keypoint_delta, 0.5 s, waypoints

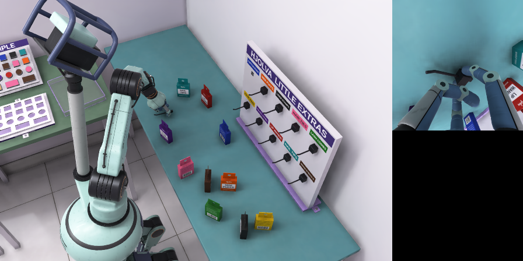R -188 1395 1299, 32 94 11, 90 -34 28, 29, tips 0 28 103, 18 7 146, -18 8 147. Base. Camera 2231, -2 76 64, 100 2 0

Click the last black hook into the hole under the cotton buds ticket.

R513481497513494504486504497t500500500i489500495m513499494
